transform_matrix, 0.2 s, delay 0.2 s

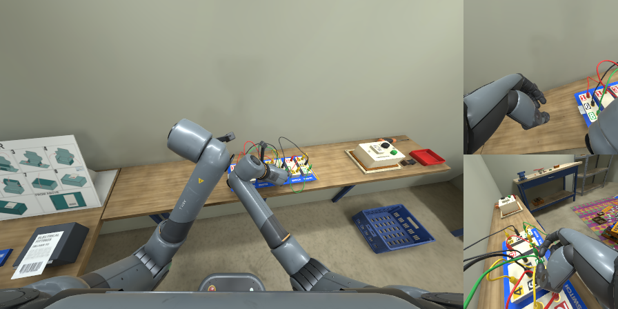R 532 -205 72, 67 -26 -69, -50 -85 -16, 5, tips 18 32 108, 25 61 109, 6 44 72, -13 40 65. L 476 88 215, 5 -14 -99, -91 -41 2, 17, tips 17 -30 124, 25 -64 125, 6 -64 125, -13 -40 66. Base. Head 0 48. Camera 129 0 623, 67 0 -74, 0 -100 0
right matrix: 0.548 -0.501 0.670 0.532 -0.455 -0.851 -0.263 -0.205 0.702 -0.161 -0.694 0.072; gripper: 0.005; thumb: 0.018 0.032 0.108; index: 0.025 0.061 0.109; middle: 0.006 0.044 0.072; ring: -0.013 0.040 0.065
left matrix: 0.409 -0.911 0.046 0.476 -0.900 -0.412 -0.142 0.088 0.148 0.016 -0.989 0.215; gripper: 0.017; thumb: 0.017 -0.030 0.124; index: 0.025 -0.064 0.125; middle: 0.006 -0.064 0.125; ring: -0.013 -0.040 0.066
base: 0.000 0.000 0.000
head: -0.001 0.836

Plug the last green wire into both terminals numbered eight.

right matrix: 0.548 -0.500 0.670 0.532 -0.455 -0.851 -0.263 -0.204 0.702 -0.161 -0.694 0.075; gripper: 0.001; thumb: 0.017 0.035 0.108; index: 0.025 0.059 0.109; middle: 0.006 0.044 0.075; ring: -0.013 0.041 0.067
left matrix: 0.409 -0.911 0.046 0.477 -0.900 -0.412 -0.142 0.088 0.148 0.017 -0.989 0.215; gripper: 0.018; middle: 0.006 -0.063 0.125
